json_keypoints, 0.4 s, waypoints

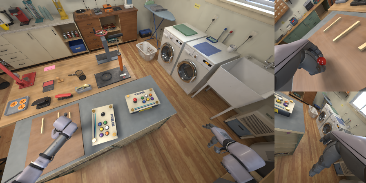R 399 -420 194, 0 0 -100, 100 0 0, 96, tips 15 -12 123, 26 105 124, 5 106 125, -16 106 122, -40 102 103. L 235 609 58, 0 0 -100, 55 -83 0, 27, tips 14 -25 124, 22 -67 125, 5 -67 125, -12 -41 57, -27 -39 53. Base. Head 11 57. Camera 228 14 855, 53 11 -84, 20 -98 0
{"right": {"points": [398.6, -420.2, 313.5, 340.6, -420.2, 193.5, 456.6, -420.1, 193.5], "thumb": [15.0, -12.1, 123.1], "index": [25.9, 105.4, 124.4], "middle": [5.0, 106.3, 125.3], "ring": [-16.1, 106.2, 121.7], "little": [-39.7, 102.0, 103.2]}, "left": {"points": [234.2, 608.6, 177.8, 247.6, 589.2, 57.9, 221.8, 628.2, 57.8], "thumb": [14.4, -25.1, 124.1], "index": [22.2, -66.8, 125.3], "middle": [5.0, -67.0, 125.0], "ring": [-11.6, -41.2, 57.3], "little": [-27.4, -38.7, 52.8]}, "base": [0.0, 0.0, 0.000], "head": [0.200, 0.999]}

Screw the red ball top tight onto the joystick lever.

{"right": {"points": [398.4, -420.6, 313.7, 340.4, -420.5, 193.7, 456.4, -420.5, 193.7]}, "left": {"points": [234.3, 608.8, 177.7, 243.6, 595.4, 57.7, 226.0, 622.0, 57.7], "thumb": [17.4, -43.1, 119.1], "index": [21.3, -57.2, 122.7], "middle": [5.0, -58.5, 122.2], "ring": [-11.6, -42.1, 56.5], "little": [-27.4, -39.6, 50.9]}, "base": [-9.2, -1.2, 0.000], "head": [0.197, 1.000]}
